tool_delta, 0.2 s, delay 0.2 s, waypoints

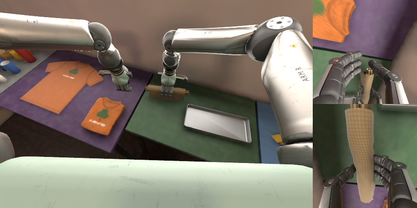R 65 569 450, 0 100 1, -16 1 -99, 36, tips 0 -28 145, 23 26 147, 0 26 147, -23 26 147. L -160 500 432, 3 96 27, 12 -27 95, 15, tips 0 17 145, 23 -16 147, 0 -16 147, -23 -16 147. Base. Camera 658, 0 85 53, 100 0 0

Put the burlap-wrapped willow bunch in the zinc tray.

R586522481499500497486t500523492i500488497m500488497r500488496 L500500500500501500501t500500500i500500500m500500500r500500500 B500499500
